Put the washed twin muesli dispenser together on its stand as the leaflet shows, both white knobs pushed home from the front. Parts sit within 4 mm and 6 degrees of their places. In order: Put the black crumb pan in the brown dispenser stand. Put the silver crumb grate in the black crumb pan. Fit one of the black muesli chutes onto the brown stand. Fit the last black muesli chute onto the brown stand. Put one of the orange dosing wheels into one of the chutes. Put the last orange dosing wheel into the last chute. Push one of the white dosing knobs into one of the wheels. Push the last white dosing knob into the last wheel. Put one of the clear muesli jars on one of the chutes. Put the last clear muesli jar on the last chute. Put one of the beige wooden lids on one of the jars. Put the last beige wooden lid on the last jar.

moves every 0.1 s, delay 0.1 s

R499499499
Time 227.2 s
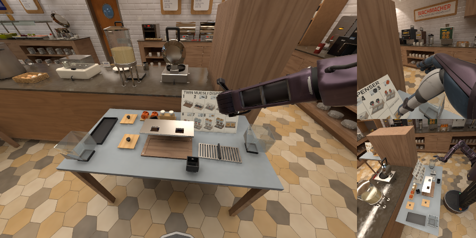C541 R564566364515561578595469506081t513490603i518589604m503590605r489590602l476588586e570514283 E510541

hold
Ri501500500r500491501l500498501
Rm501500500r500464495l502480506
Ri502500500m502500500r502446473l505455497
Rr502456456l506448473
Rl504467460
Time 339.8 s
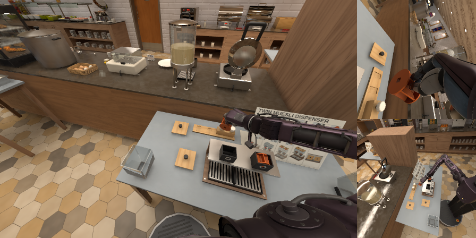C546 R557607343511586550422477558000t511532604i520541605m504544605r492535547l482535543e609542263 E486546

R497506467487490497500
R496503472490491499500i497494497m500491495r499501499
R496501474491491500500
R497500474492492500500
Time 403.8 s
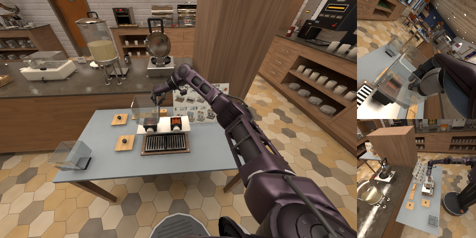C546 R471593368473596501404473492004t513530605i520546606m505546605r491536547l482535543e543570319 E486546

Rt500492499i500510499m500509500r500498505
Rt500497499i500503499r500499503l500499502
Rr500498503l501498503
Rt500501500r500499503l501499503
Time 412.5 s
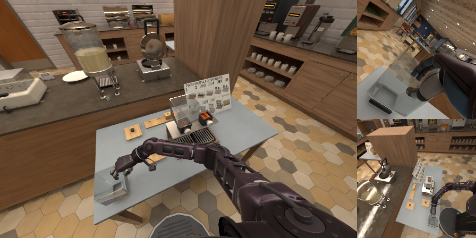C546 R434640298462591482418458462023t513522604i520557605m505557605r492534555l482533550e532606301 E486546

hold
hold
hold
Rt499503500i500496500m500496500
hold
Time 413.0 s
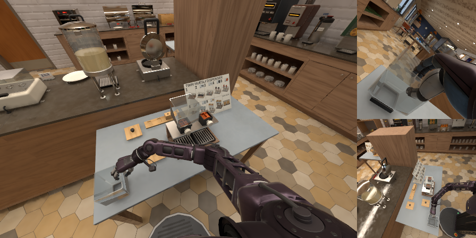C546 R434641298462591482418458462021t513522604i520556605m505556605r492534555l482533550e532606301 E486546

Rt500503500i500496500
Rt500503500i500496500m500496500
Ri500496500
Rt500503500i500495500m500496500
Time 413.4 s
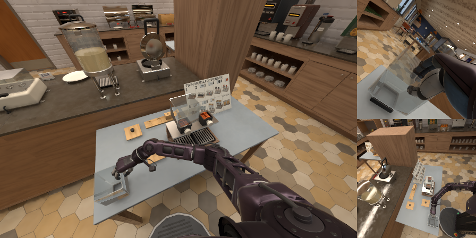C546 R434641298462591482418458462012t513526604i520551605m505551605r492534555l482533550e532606301 E486546

Rt500503500i500495500m500496500
Rt500503500i500495500m500496500
Rt500503500i500495500m500496500
Rt500498501i500495500m500496501
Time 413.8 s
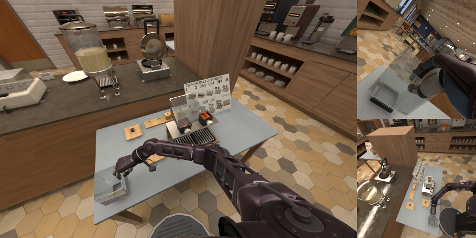C546 R434641298462591482418458462004t513529604i520546606m505547605r492534555l482533550e532606301 E486546

Ri499500500m500496501
Rt500501500i499498499m501500500
Rt502518493i497491496m500494495r500500499l501500499
Rt504533482i496483491m499487490r500500497l501500498
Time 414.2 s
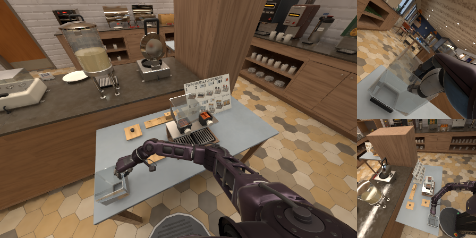C546 R434641298462591482418458462001t513530604i519544605m506544605r492534555l482533550e532606301 E486546

R500497499t506540473i495478487m498482487
R500493499t506537475l500500498
R500485499i494479488m499481488r500500498l500500498e502492507
R499478499m499481487r500500498e503489510
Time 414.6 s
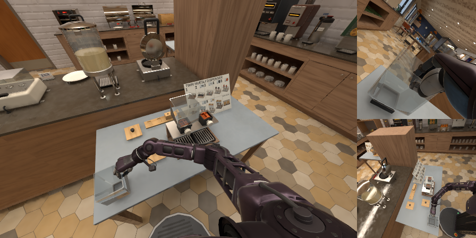C546 R434639298462591482417458462000t512534603i519543605m505544604r492533552l482533547e533605302 E486546

R499474499t507535476i494478487r500500498l501500498e503488510
R499476499e502490508
R500482499i494480488r500500498l500500498e501493505
R500491499e501497503
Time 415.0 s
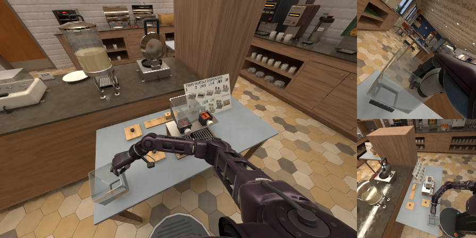C546 R434631298462591483417458462000t512533603i520542605m505544605r492533550l482533545e534601305 E486546

Re501500501
Ri494479487r500501498l500501499
R499499499499500501500
hold
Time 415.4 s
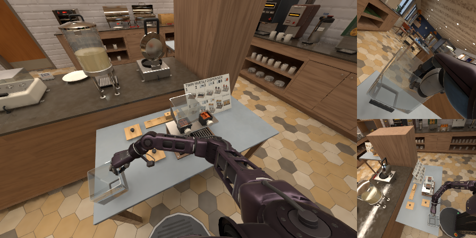C546 R434630298462591482418458462000t512533603i520542605m505544605r492534548l482534544e534601306 E486546

hold
R509493501r500501499l500501499
R520487504
R535481508
